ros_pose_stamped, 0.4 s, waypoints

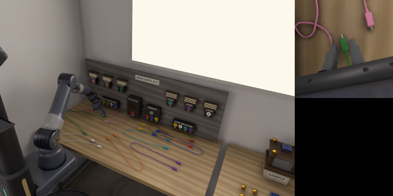R 624 47 30, 14 -45 -88, -96 -28 -1, 26. Base. Camera -563 -925 1037, 78 38 -49, 46 -89 4
pose: {position: {x: 0.6238, y: 0.0472, z: 0.0297}, orientation: {x: 0.777, y: -0.581, z: 0.197, w: 0.140}}
gripper: {position: 0.0263}
base: {forward: 0.0000, left: 0.0000, turn_left: 0.000}

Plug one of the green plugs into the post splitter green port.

pose: {position: {x: 0.6238, y: 0.0432, z: 0.0137}, orientation: {x: 0.774, y: -0.585, z: 0.197, w: 0.143}}
gripper: {position: 0.0004}
base: {forward: -0.0001, left: -0.0003, turn_left: 0.000}
